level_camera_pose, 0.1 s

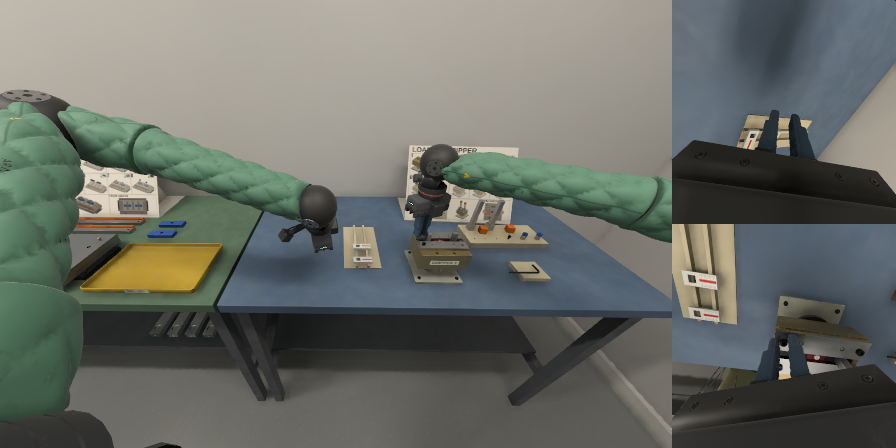R 251 406 530, 0 100 0, 93 0 36, 14. L -41 421 501, 0 87 50, -19 -49 85, 15. Base. Camera 535, 0 58 81, 100 0 0
R563602382500600500593500536014 L490605375500587550481451585015 B500500500

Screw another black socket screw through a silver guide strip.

R563602382500600500593500536000
